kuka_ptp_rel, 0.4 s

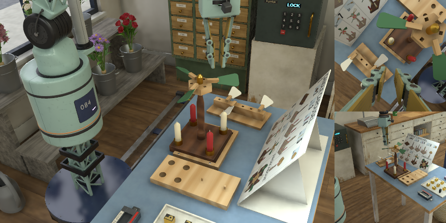R joints -11 25 110 -3 44 -110, 698 118 1110, 1 -4 -100, -83 -55 1, 23. Torso joints 157. Camera 1117 -873 1666, -44 68 -58, 86 50 -7

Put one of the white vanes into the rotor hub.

PTP_REL {A1 -4.67, A2 7.04, A3 0.99, A4 -0.80, A5 -7.18, A6 29.45}
